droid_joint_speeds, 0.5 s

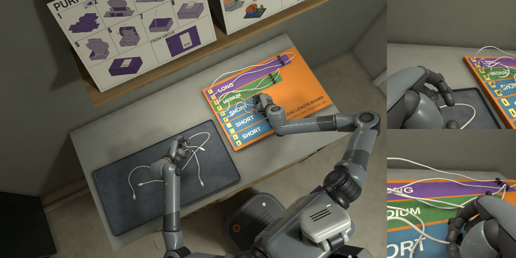R joints 30 79 -61 117 19 -60 130, 576 -320 35, 30 25 -92, 63 -78 -1, 0, tips 18 38 108, 24 50 109, 6 44 68, -13 40 60. L joints 37 49 -35 97 90 -55 34, 599 78 114, -35 -68 -64, -93 32 18, 9, tips 17 -28 107, 26 -65 109, 6 -44 75, -13 -40 67. Torso joints 648. Base. Camera 286 218 1508, 25 -14 -96, -63 -77 -5

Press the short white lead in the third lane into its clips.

[0.03, 0.07, 0.05, 0.10, 0.09, -0.06, -0.03, 1.00, 0.000, 0.000, 0.000, 0.000, 0.000, 0.000, 0.000, 0.002, -0.007, 0.000, 0.002, -0.001, 0.00, 0.00, 0.00, 0.00, 0.00, 0.00, 0.00, 0.90, 0.000, 0.000, 0.000, 0.000, 0.000, 0.000, 0.000, 0.000, 0.000, 0.000, 0.000, 0.000, 0.000, 0.000, 0.000, 0.000]
